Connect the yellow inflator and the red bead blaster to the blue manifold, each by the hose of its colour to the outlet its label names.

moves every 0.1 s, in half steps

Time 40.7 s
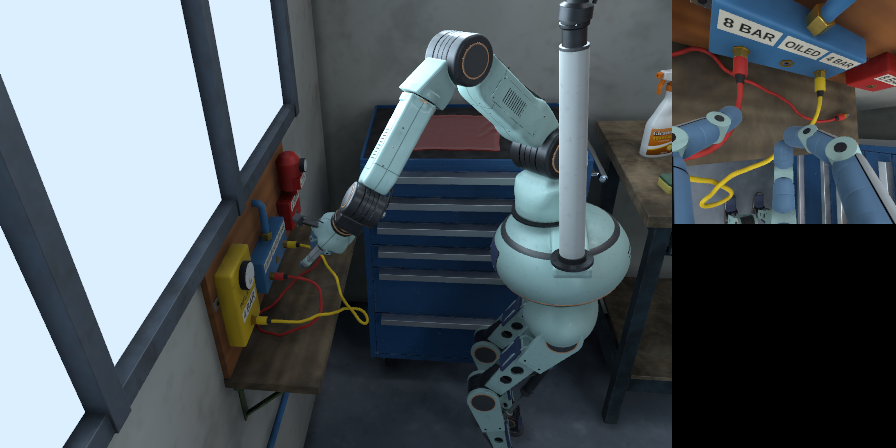C532 R477694528454574550555479581028t500450646i508504646m493504647e557588537

R527518602494526502500
R521526602494524502500
R513532598495524504500
R511536597495524504500
R507542595494522502500
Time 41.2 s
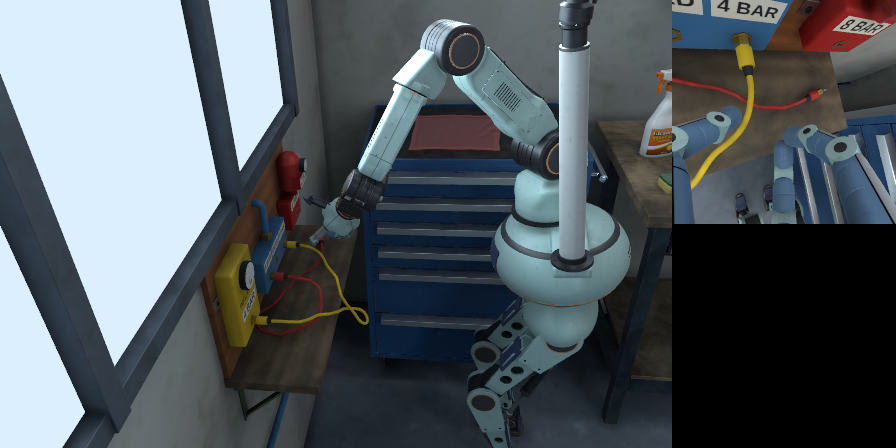C532 R483700556464575555573486567028t500450646i508504646m493504647e554586548

R502546596494522502500
R497550592495522504500
R495554589495520504500
R493552578497516502500
R495544566497514502500
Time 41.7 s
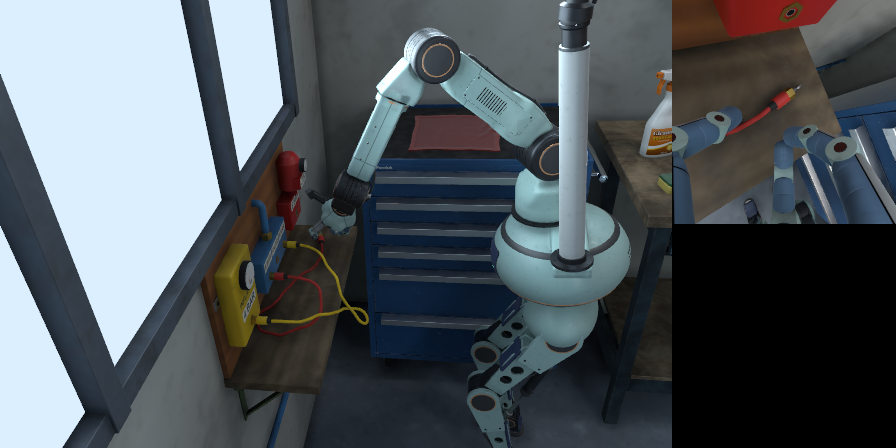C532 R482715584474578557586491551028t500450646i508504646m493504647e545594558

R495532546497510502500
R497520530498506501500
R498510514
hold
hold
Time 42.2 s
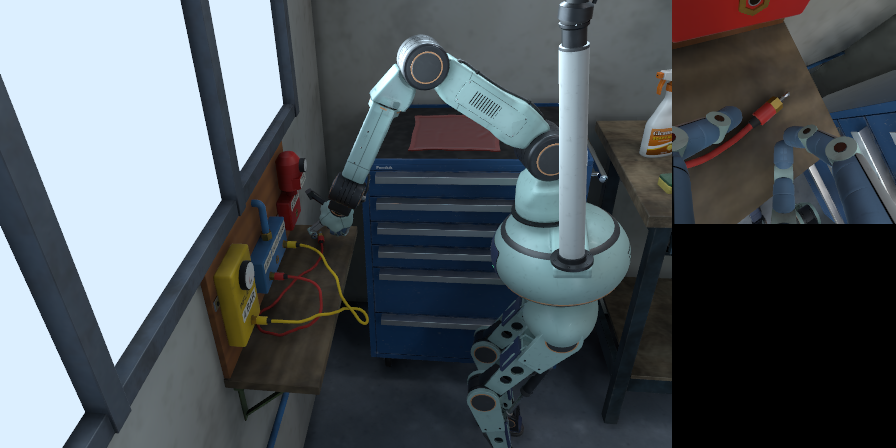C532 R482721591477579557588493546028t500450646i508504646m493504647e542597562

hold
R500506503t500505501i496498500m504498500
R496514508
R491522512501500502500t500505500
R489528516t500505500
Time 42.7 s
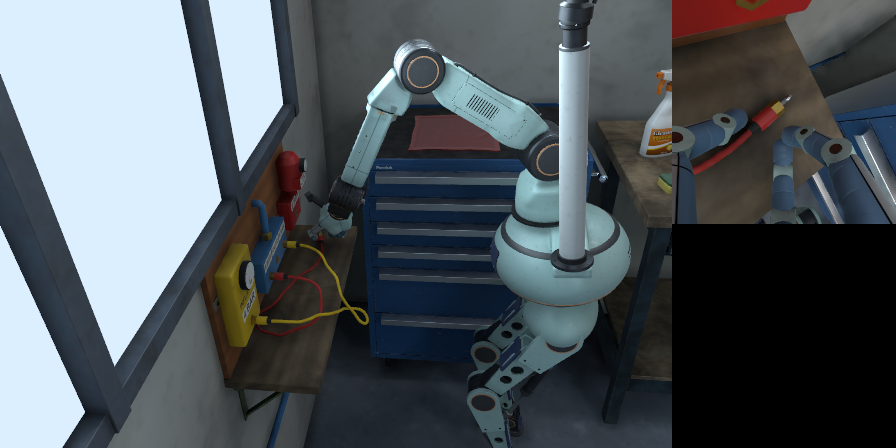C532 R481723592476578557588493546024t500455647i507503648m494503648e540600562

R492530516503498500500t500505500
R492526513t500505500
R496522508t500505500
R498518507t500505500
R498512504t500505500
